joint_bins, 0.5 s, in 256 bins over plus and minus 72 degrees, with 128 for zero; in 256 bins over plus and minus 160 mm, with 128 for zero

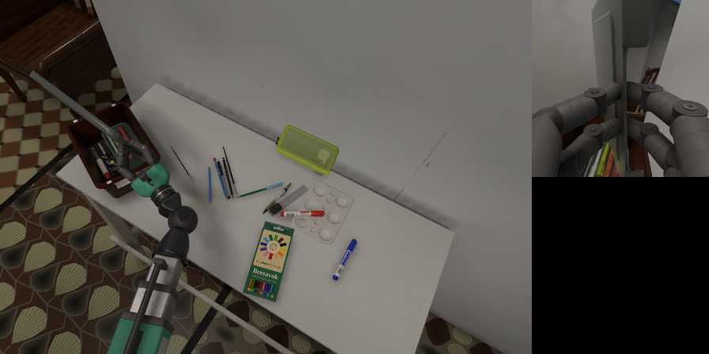R joints -65 47 47 103 -53 -24, 179 736 250, -45 87 18, 88 40 27, 0, tips 18 -5 145, 18 7 146, -18 7 146, -18 -5 145. Torso joints 615. Camera 362 119 1025, 17 50 -85, 97 -24 5

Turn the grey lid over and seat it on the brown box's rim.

125 128 128 130 134 205 1 128 128 128 128 128 128 128 128 128 128 128 128 129
